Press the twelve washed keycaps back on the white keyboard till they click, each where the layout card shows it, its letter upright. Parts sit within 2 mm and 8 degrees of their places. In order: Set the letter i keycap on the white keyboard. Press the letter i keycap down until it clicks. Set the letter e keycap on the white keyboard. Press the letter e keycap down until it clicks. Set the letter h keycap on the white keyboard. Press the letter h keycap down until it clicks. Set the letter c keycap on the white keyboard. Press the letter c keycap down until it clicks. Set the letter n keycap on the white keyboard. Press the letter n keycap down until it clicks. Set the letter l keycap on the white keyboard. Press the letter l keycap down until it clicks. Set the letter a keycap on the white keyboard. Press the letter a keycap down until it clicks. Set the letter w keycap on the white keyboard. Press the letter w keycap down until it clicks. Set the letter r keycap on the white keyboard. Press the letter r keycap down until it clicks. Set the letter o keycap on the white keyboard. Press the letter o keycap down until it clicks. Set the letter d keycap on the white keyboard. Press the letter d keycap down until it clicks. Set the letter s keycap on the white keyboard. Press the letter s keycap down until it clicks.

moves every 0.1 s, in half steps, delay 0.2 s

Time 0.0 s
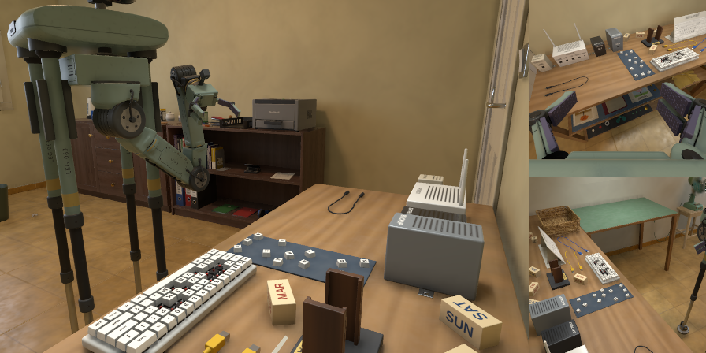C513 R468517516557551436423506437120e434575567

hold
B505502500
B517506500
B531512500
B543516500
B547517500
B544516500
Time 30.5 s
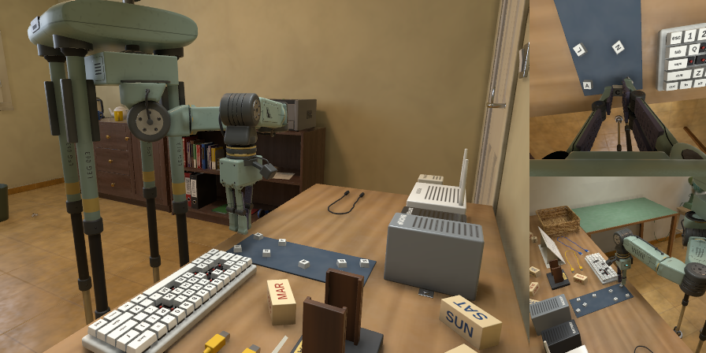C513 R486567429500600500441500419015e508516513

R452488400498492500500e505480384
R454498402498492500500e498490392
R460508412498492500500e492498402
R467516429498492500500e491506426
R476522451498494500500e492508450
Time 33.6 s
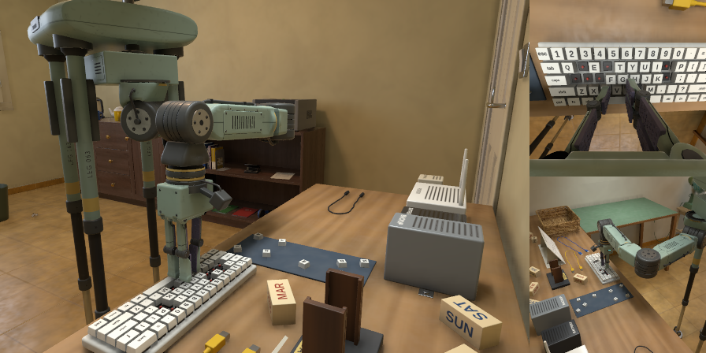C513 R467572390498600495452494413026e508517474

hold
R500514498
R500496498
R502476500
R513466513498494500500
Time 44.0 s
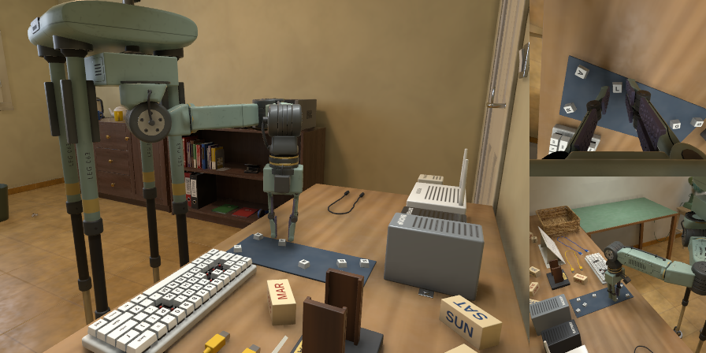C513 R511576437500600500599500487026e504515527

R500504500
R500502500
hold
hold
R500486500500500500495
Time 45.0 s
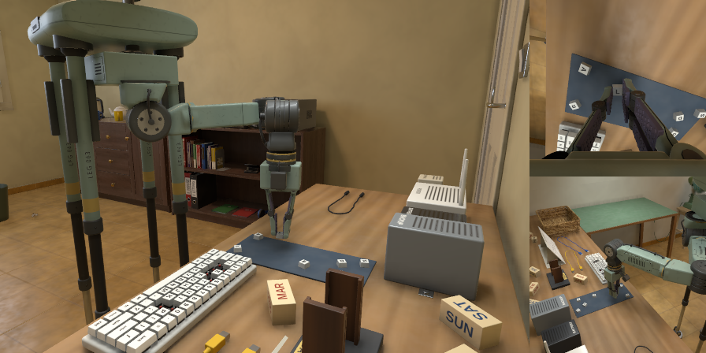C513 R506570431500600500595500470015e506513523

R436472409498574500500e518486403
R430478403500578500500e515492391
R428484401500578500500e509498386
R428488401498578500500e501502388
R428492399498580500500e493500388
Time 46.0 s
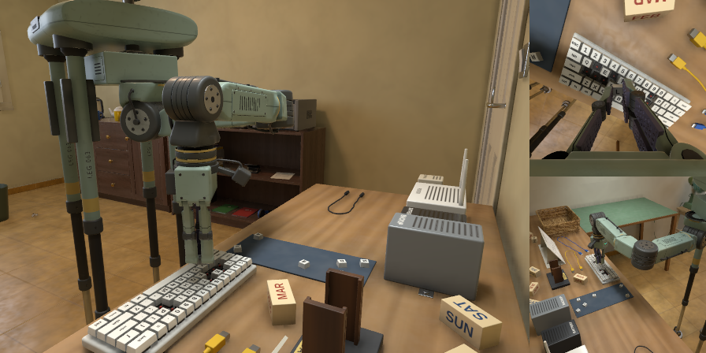C513 R470564381500600501486501401015e504510464

R464518448498542500500e476512449
R479518469498528500500
R493516486498514502500
R498510496
R502506500
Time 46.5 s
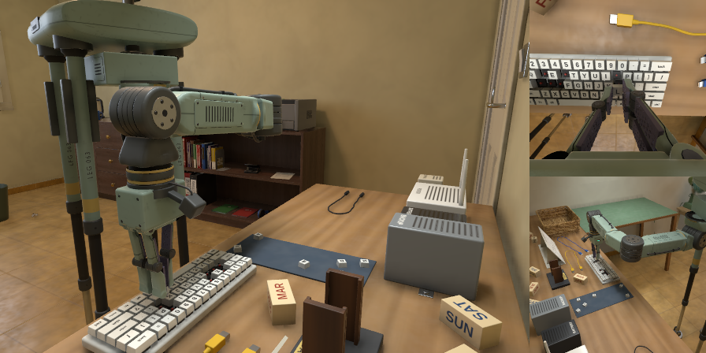C513 R461568368500600500452500412015e498513450

hold
hold
R500500502
hold
R500500500
R500502500
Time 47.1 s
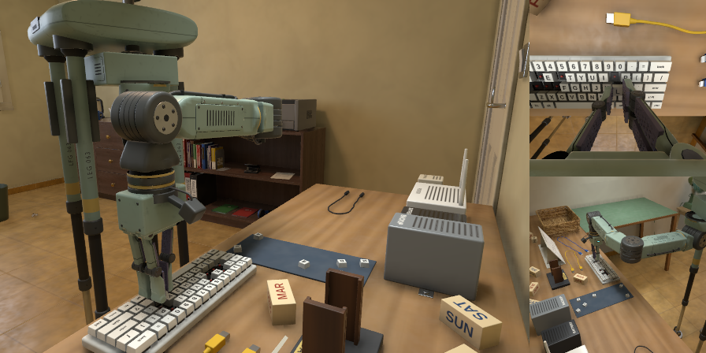C513 R461569368500600500452500412015e499513451

R498508502
R498516502
R498518502
R500514500500500500511
R500508500
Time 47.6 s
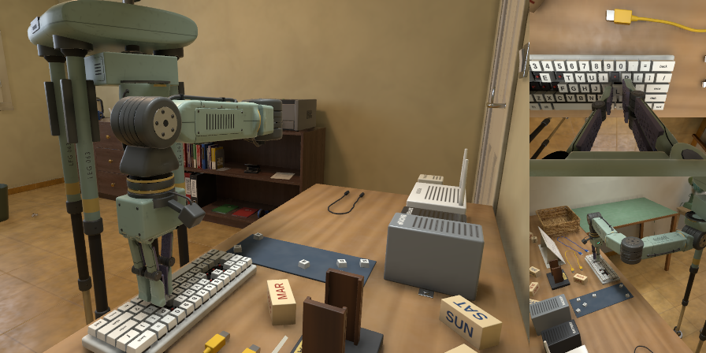C513 R460572369500600500452500412015e499515451

hold
hold
R500500500
R500494500
R500490498
R493490484494500502500
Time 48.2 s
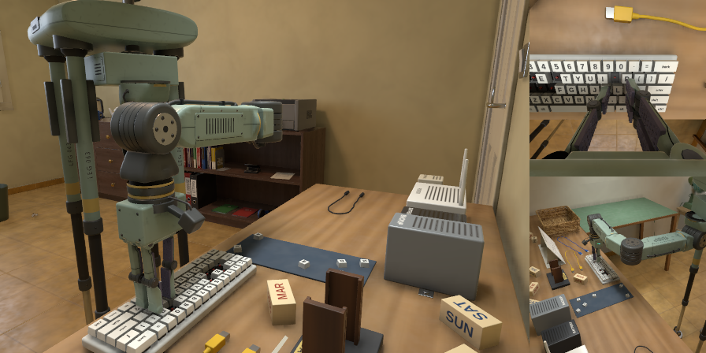C513 R460572369500600500452500412026e499515451

R485494469490500506500
R489502476e496500494
R496508492
R500518500498500500500
R500524500
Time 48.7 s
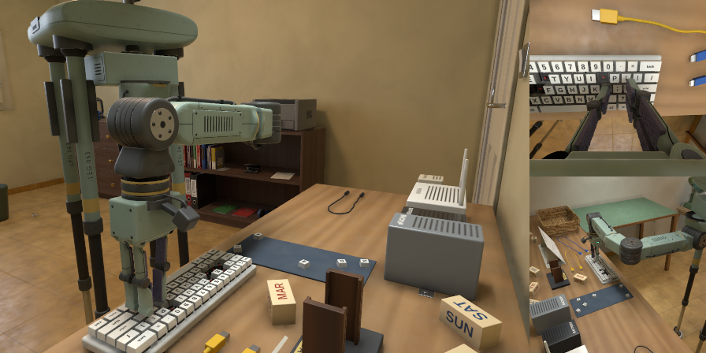C513 R458571364497600495452495412026e498515449

R500522502
R500520500
hold
hold
R500498500
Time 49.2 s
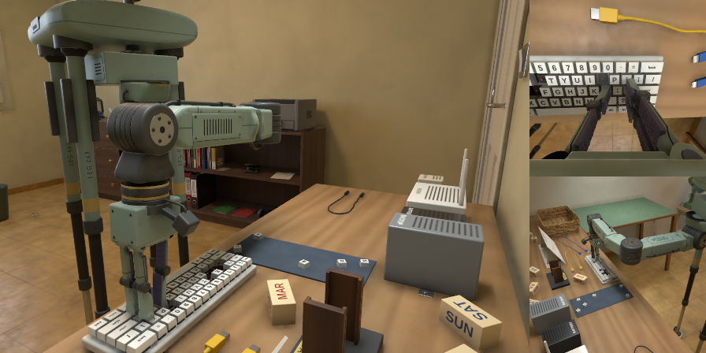C513 R459572365498600495452495412026e498516449

R502478502
R509470520
R520470543500502500500
R533478565502504500500e529484561
R541482582502504500500e535484581
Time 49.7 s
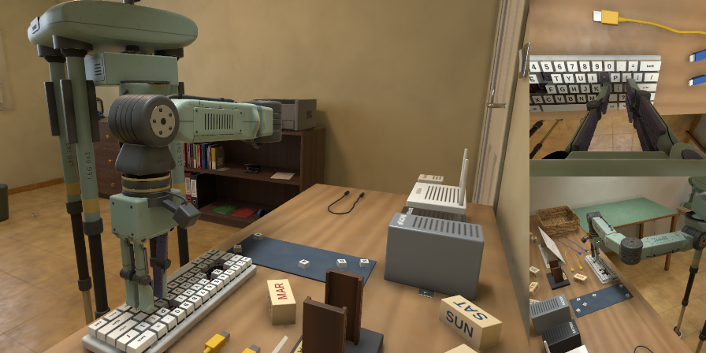C513 R461567369498600495451494413026e500514454

R544484594502504500500
R548486600502506500500
R550492602504506498500e524498603
R550494604504506498500e518496609
R548498602504506500500e510500606
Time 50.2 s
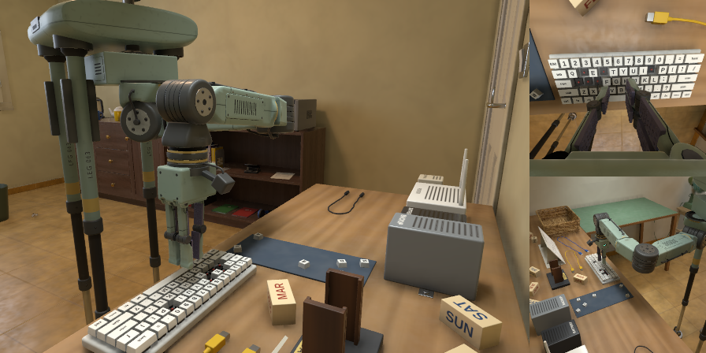C513 R473564395498600496447496415026e509513480

R550502604504506500500
R550504602504506498500
R550508602504506498500
R548514602e479514611
R548518598504504500500e474512607
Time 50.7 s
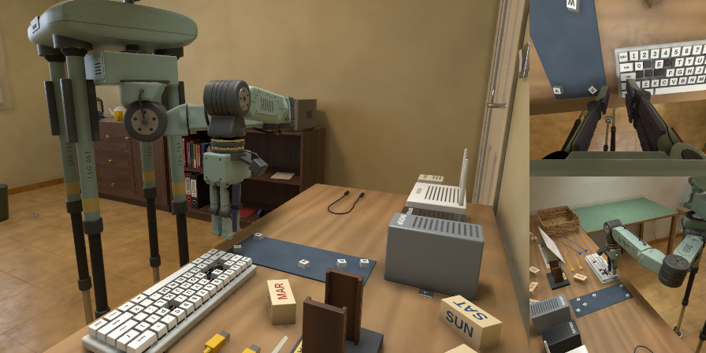C513 R485564420499600498443498418026e509516511

R542522586504506498500e472512589
R535528572
R522528547502502500500
R513524527502502500500
R504518512
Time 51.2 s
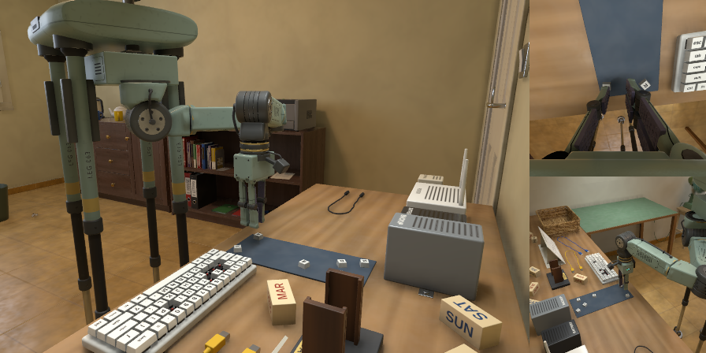C513 R496570443500600499440499420026e502520534

R500510504
R498506502
hold
hold
hold
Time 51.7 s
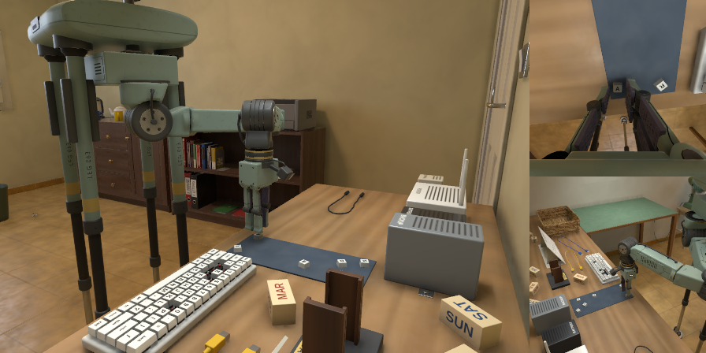C513 R497573445500600500440500420026e501522535

R500512500
R498522502
R498522502
R500516502500500500485
R500510500
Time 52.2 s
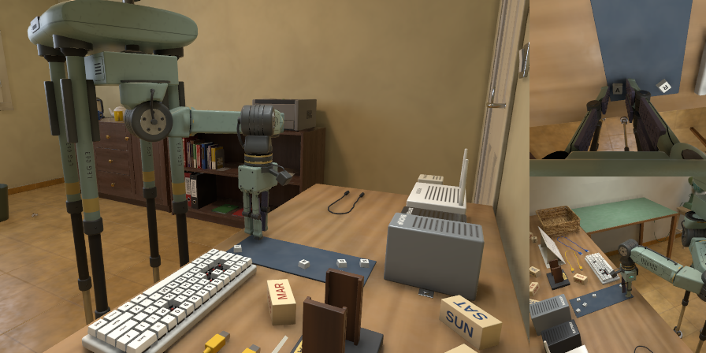C513 R497577446500600500440500420026e500524536

hold
hold
hold
hold
R500500500500500500495
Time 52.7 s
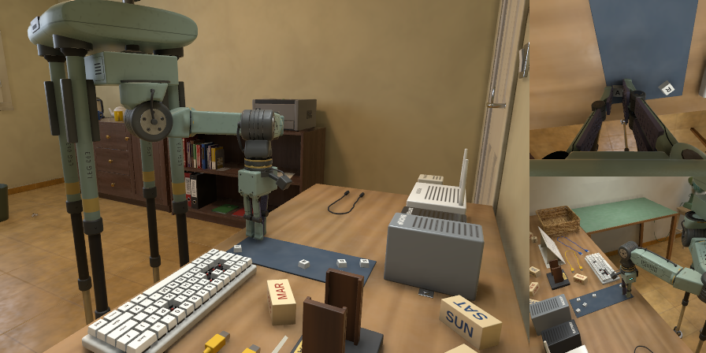C513 R497578446500600500440500420015e500525536

R500500500500500500504
hold
hold
R500484500
R498468498e502478500
R493462486500498500500e511472484
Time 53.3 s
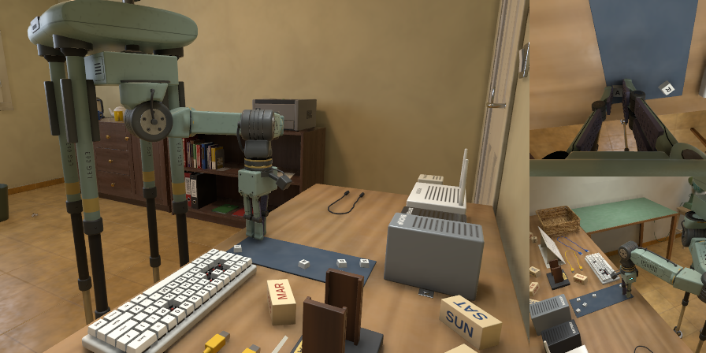C513 R497577446500600500440500420015e500524536

R487464467500496500500
R480462445500494500500
R473458427500494500500
R466470413500492500500
R464480406500492500500e524474395
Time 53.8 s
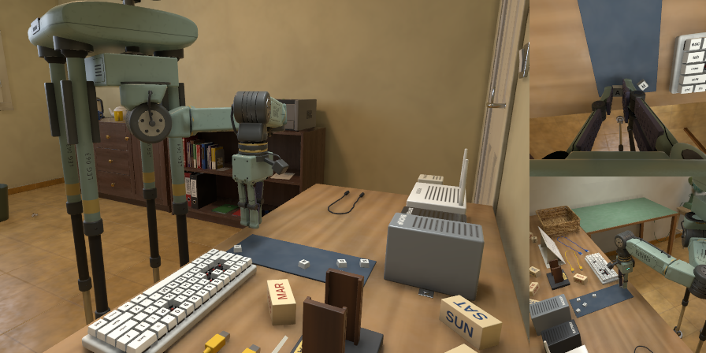C513 R491565432500600500443500417015e506517523

R462490404500492500500e518478395
R462498404498490500500e510488392
R465508415498492500500e504496406
R473516431498494500500
R482520453498496500500
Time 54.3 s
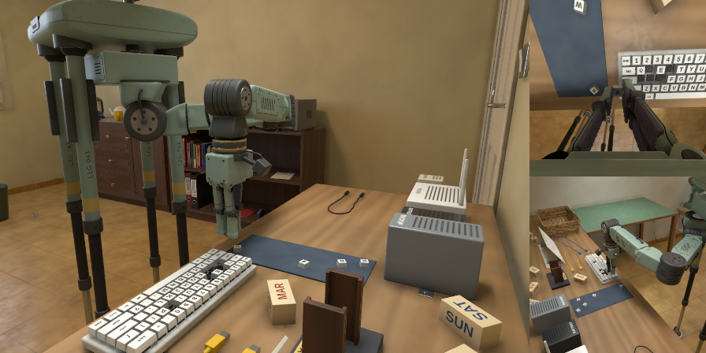C513 R482564409500600501450501414015e510512494

R489520472498496500500
R496516488
R500512498
R500506502
hold
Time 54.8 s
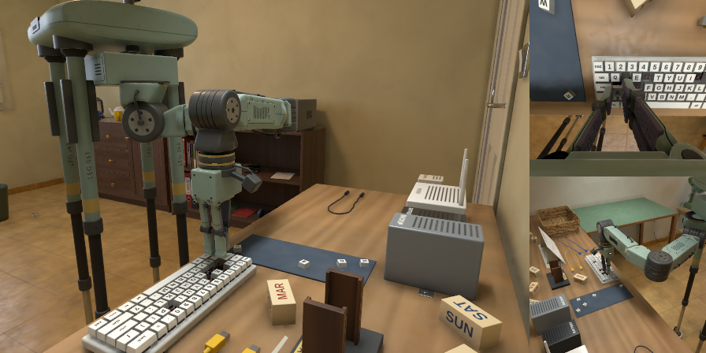C513 R479568402500600500452500412015e510515487

R500502500
hold
R500500500
hold
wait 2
R500508500
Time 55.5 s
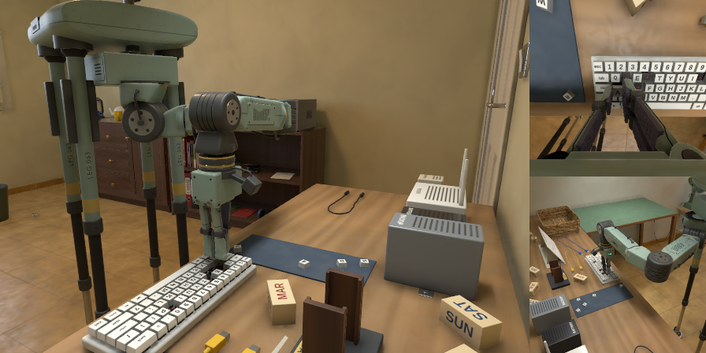C513 R479569402500600500452500412015e510515487

R498516498
R498518498
R500514500500502500511
R500508500
hold
hold
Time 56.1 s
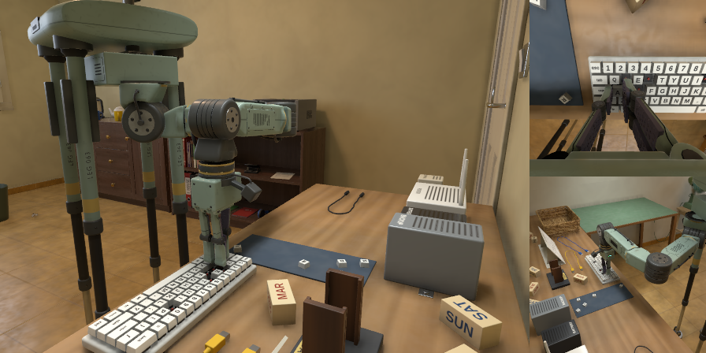C513 R479572402500600500452500413018e510517487

hold
R500494500
R498488498
R491490486494500504500e500494498
R483496471490500506500
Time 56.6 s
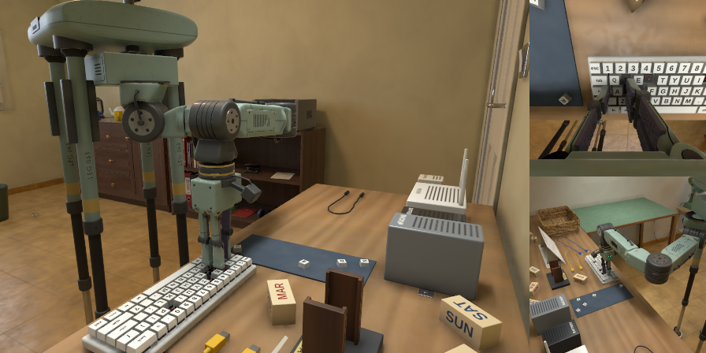C513 R479572402500600500452500413026e510517486

R489502478492500504500
R496510492
R500518500
R500524502
R500522502
